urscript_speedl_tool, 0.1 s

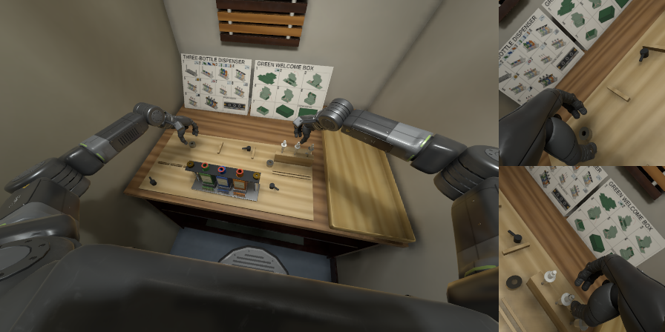R 214 506 493, 0 100 0, -19 0 98, 24, tips 14 28 124, 24 66 125, 6 67 125, -10 41 66, -22 39 59. L -273 556 544, 1 100 -1, -46 0 -89, 49, tips 15 -15 124, 24 -79 125, 6 -80 125, -10 -40 66, -21 -39 59. Base. Camera 689, 0 82 57, 100 0 0

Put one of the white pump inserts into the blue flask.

speedl(in_tool([0.000, 0.000, 0.000, 0.00, 0.00, 0.00]), a=5) # right
rq_move(191) # right
set_thumb([0.000, 0.000, 0.000]) # right
set_index([0.000, 0.000, 0.000]) # right
set_middle([0.000, 0.000, 0.000]) # right
set_ring([0.000, 0.000, 0.000]) # right
set_little([0.000, 0.000, 0.000]) # right
speedl(in_tool([-0.156, -0.097, 0.085, 0.00, -0.01, -0.31]), a=5) # left
rq_move(134) # left
set_thumb([0.000, -0.020, 0.000]) # left
set_index([0.000, 0.016, 0.000]) # left
set_middle([0.000, 0.012, 0.000]) # left
set_ring([0.000, 0.000, 0.000]) # left
set_little([0.000, 0.000, 0.000]) # left
set_base([0.000, 0.000, 0.00])
